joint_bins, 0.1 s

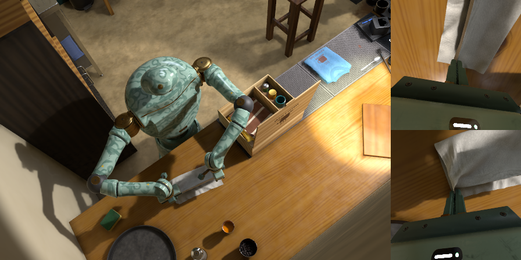R joints 115 61 -111 116 -113 88 -140, 468 -273 41, 0 9 -100, 21 97 9, 2. L joints 112 4 -108 83 -103 85 -52, 512 -36 38, 0 -5 -100, -97 22 -1, 2. Torso joints 217. Base. Camera 1007 -249 1650, -43 16 -89, 60 79 -15

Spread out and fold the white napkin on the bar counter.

127 128 128 127 128 127 128 13 127 128 128 127 128 128 128 0 128 128 128 128
